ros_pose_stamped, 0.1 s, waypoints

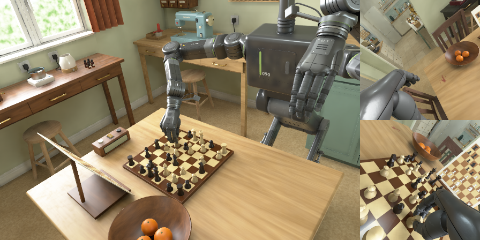R 448 -279 803, 0 0 -100, 94 34 0, 7, tips 15 35 124, 24 56 126, 6 57 125, -10 42 56, -22 42 51. L 520 260 1180, 0 0 -100, -100 0 0, 96, tips 15 12 123, 21 -106 124, 4 -106 125, -13 -107 122, -28 -104 102. Base. Camera 1093 433 1496, -59 -61 -53, -66 74 -12
right_pose: {position: {x: 0.4484, y: -0.2790, z: 0.8031}, orientation: {x: -0.573, y: -0.820, z: -0.001, w: 0.000}}
right_gripper: {position: 0.0069}
right_thumb: {thumb_x: 0.0146, thumb_y: 0.0346, thumb_z: 0.1242}
right_index: {index_x: 0.0238, index_y: 0.0563, index_z: 0.1258}
right_middle: {middle_x: 0.0064, middle_y: 0.0567, middle_z: 0.1253}
right_ring: {ring_x: -0.0099, ring_y: 0.0421, ring_z: 0.0562}
right_little: {little_x: -0.0217, little_y: 0.0416, little_z: 0.0507}
left_pose: {position: {x: 0.5199, y: 0.2604, z: 1.1797}, orientation: {x: 0.707, y: -0.707, z: 0.001, w: 0.000}}
left_gripper: {position: 0.0960}
left_thumb: {thumb_x: 0.0151, thumb_y: 0.0120, thumb_z: 0.1231}
left_index: {index_x: 0.0211, index_y: -0.1057, index_z: 0.1242}
left_middle: {middle_x: 0.0040, middle_y: -0.1062, middle_z: 0.1253}
left_ring: {ring_x: -0.0125, ring_y: -0.1069, ring_z: 0.1215}
left_little: {little_x: -0.0281, little_y: -0.1044, little_z: 0.1022}
base: {forward: 0.0000, left: 0.0000, turn_left: 0.000}

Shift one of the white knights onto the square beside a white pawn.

right_pose: {position: {x: 0.4484, y: -0.2790, z: 0.8051}, orientation: {x: -0.575, y: -0.818, z: -0.003, w: 0.000}}
right_gripper: {position: 0.0135}
right_thumb: {thumb_x: 0.0145, thumb_y: 0.0316, thumb_z: 0.1242}
right_index: {index_x: 0.0237, index_y: 0.0598, index_z: 0.1252}
right_middle: {middle_x: 0.0064, middle_y: 0.0609, middle_z: 0.1253}
right_ring: {ring_x: -0.0095, ring_y: 0.0409, ring_z: 0.0573}
right_little: {little_x: -0.0207, little_y: 0.0398, little_z: 0.0520}
left_pose: {position: {x: 0.5198, y: 0.2603, z: 1.1797}, orientation: {x: 0.707, y: -0.707, z: 0.000, w: 0.001}}
base: {forward: 0.0000, left: 0.0001, turn_left: 0.000}
